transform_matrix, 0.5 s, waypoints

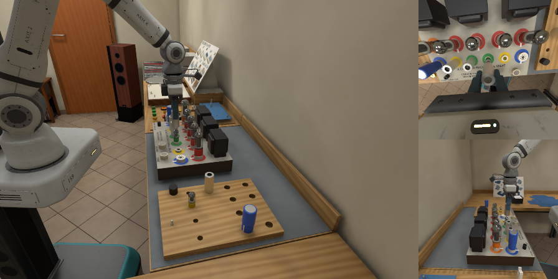R 458 211 188, 0 -1 -100, 26 -97 1, 27. Base. Camera 589 -606 532, 0 88 -48, 100 2 3
matrix: 0.966 0.258 -0.002 0.458 0.258 -0.966 -0.006 0.211 -0.004 0.005 -1.000 0.188; gripper: 0.027
base: 0.000 0.000 0.000

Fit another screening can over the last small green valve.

matrix: 0.966 0.258 -0.001 0.459 0.258 -0.966 -0.005 0.212 -0.002 0.005 -1.000 0.142; gripper: 0.000
